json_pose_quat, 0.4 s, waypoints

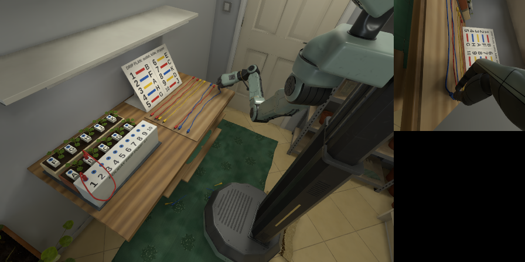R 528 -506 848, 49 -37 -79, 70 71 11, 0, tips 19 45 149, 22 67 150, 8 53 90, -13 48 80. Base. Camera 174 675 1613, 27 -64 -72, -88 -47 9
{"arm": {"position": [0.528, -0.506, 0.848], "rotation": [0.319, 0.375, 0.867, -0.077], "gripper": 0.000, "thumb": [0.019, 0.045, 0.149], "index": [0.022, 0.067, 0.150], "middle": [0.008, 0.053, 0.090], "ring": [-0.013, 0.048, 0.080]}, "base": [0.000, 0.000, 0.000]}

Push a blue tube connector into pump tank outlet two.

{"arm": {"position": [0.532, -0.515, 0.827], "rotation": [0.313, 0.392, 0.861, -0.080], "index": [0.022, 0.068, 0.150]}}
